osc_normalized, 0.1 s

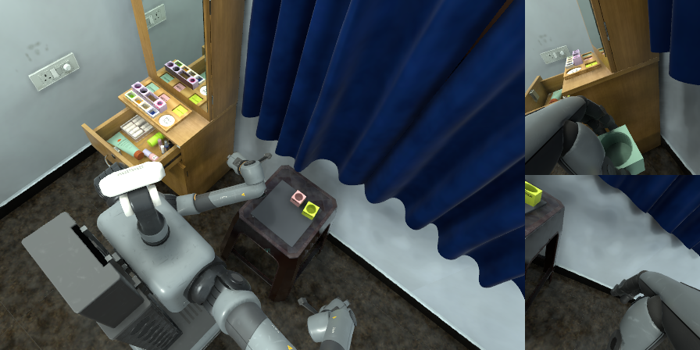R 338 -469 132, 0 0 -100, 97 -25 0, 96, tips 17 -13 122, 29 106 123, 6 107 125, -18 107 121. L 533 148 158, 36 4 -93, 7 -100 -1, 51, tips 17 -13 123, 27 -81 125, 6 -81 125, -14 -42 56. Base. Camera -47 -330 1365, 43 28 -86, 68 -72 11

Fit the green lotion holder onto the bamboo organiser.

[0.000, 0.000, 0.000, 0.000, 0.000, 0.000, -1.00, 0.000, 0.000, 0.000, 0.000, 0.000, 0.000, 0.000, 0.000, 0.000, 0.000, 0.000, 0.000, -0.033, 0.136, 0.031, 0.000, 0.000, 0.000, 0.23, 0.000, 0.000, 0.000, 0.000, 0.000, 0.000, 0.000, 0.000, 0.000, 0.000, 0.000, 0.000, 0.000, 0.000, 0.000]
